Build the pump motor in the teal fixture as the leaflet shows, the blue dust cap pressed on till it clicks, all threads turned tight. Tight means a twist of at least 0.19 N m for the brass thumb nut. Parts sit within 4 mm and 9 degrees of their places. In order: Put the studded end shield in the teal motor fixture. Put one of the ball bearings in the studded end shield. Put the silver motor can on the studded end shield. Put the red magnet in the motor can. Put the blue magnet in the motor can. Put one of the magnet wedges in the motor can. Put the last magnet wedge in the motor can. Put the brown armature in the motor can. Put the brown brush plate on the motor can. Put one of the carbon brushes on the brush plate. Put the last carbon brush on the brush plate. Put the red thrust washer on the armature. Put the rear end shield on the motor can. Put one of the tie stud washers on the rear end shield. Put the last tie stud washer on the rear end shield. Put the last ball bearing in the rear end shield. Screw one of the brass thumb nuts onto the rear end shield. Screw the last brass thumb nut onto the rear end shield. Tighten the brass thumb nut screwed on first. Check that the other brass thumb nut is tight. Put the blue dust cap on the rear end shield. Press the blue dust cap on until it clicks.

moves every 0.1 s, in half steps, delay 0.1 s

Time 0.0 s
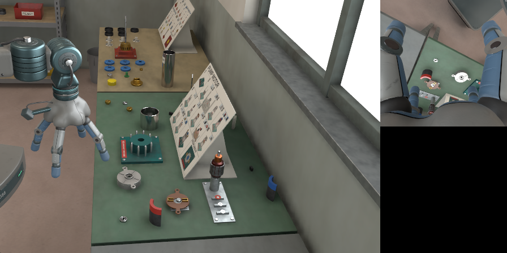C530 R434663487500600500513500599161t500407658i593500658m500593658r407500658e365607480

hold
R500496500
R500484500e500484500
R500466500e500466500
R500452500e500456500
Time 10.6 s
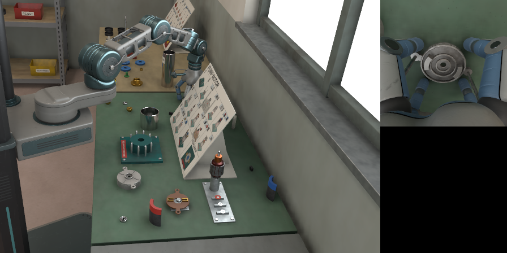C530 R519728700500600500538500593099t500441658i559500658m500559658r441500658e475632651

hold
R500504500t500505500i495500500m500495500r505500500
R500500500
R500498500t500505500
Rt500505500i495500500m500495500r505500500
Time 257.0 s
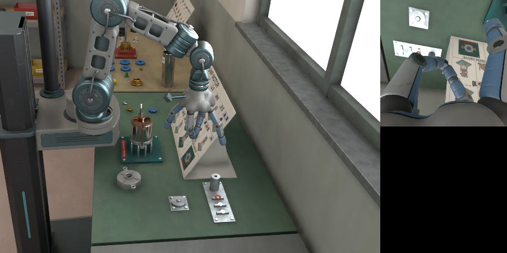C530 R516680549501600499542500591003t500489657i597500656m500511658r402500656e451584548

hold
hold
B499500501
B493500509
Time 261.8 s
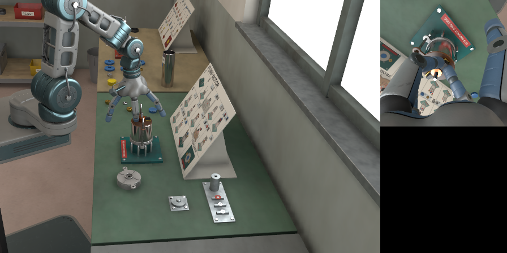C530 R465694593510600501483500599003t500489657i597500656m500511658r403500656e419584552

Rt500505498m500490495
Rt500502499m500497498
Rt500499500m500501500
Rt500497500m500503500
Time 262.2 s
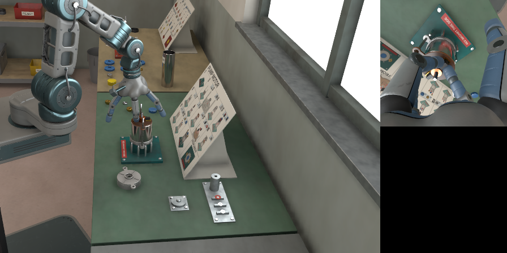C530 R466694593510600502483500599004t500488657i597500656m500511658r403500656e419584552

Rt500496500m500503500
hold
Rt500499500i509500496m500503500r491500495
Ri514500492r485500491
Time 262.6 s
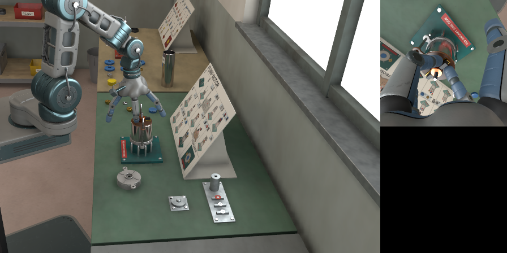C530 R466694593510600502483500599011t500484657i597500656m500514658r402500656e419584552

Ri519500489r485500491
Ri517500488r486500490
R499498502i514500490r489500492
R499490502r491500493
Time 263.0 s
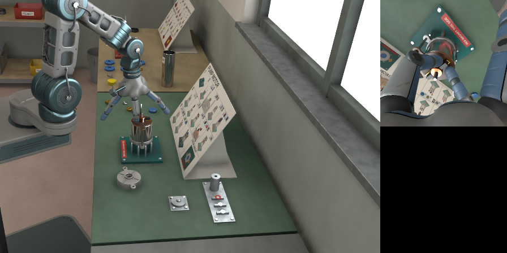C530 R466694593510600502483500599013t500484657i617500644m500516658r386500646e419584552

R500484500i505500496
R500488500r495500496
Ri501500499
R500498500i501500499
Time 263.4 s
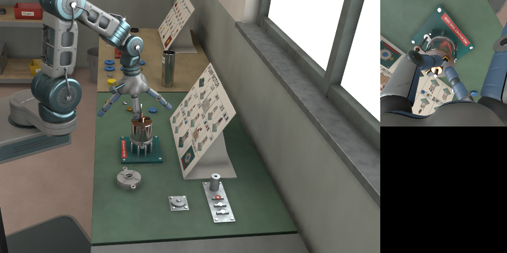C530 R465692593510600502483500599013t500484657i623500639m500516658r378500640e418584551

Rr499500499
Rt500499500
Rt500488504m500511504
Rt500463508m500536508
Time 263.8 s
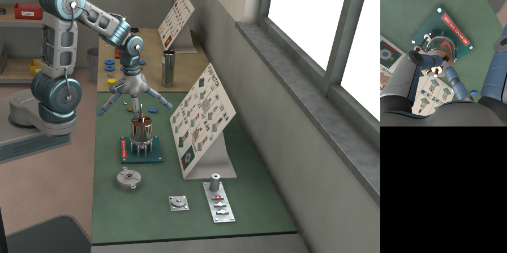C530 R465691593510600502483500599014t500484657i624500638m500516658r376500638e418584551

Rt500440504m500561504
Rt500437496m500566496
Rt500456492m500548492
hold
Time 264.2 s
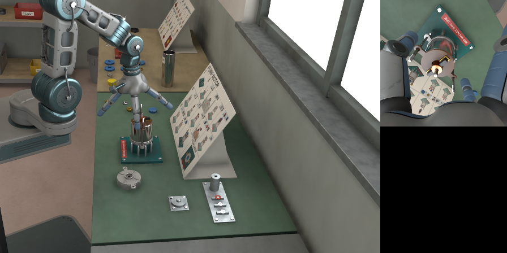C530 R465691593510600502483500599138t500419662i624500638m500577663r376500638e418584551

hold
hold
R514486496498508512500t500506500m500495500
R530472488499518520500t500512500m500488500
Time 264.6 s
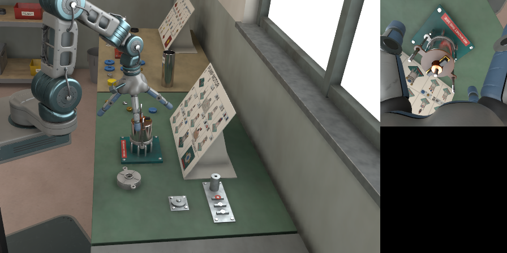C530 R465691593509600501483500599161t500407657i624500638m500593658r376500638e418584551

R550476474500532516500t500512500
R561488460499544507500t500511500m500490500
R569498440499550502500t500512500m500490500
R572506424498552499500t500512500m500489500
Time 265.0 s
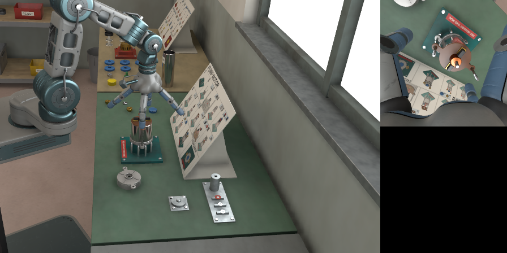C530 R476687586499600500509500600139t500422658i624500638m500580658r376500638e424585553

R566512409500550497500t500511500m500490500e529514477
R558514403500546497500t500511500m500490500
R549514398498542499500t500512500m500490500
R549514398500540500500t500512500m500490500
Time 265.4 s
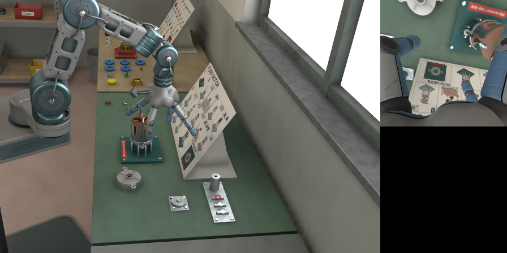C530 R490689567500600500544500590113t500436658i624500638m500568658r376500638e430588549

R546516399500540500500t500512500m500490500
R546518396500542497500t500512500m500489500
R550518401498542499500t500512491m500489499
R553518404498546499500t500512481m500488499
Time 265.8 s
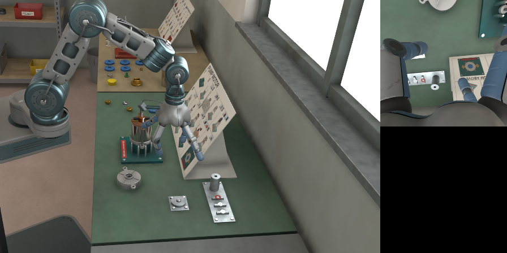C530 R499693547499600501566500575089t500449658i624500638m500558658r376500638e437591542

R559522406498550499500t500513473m500488491e547536464
R562522408498554499500t500512479m500488484e552542462
R569524415498560499500t500511488m500487473
R577528428498564499500t500510496m500488477
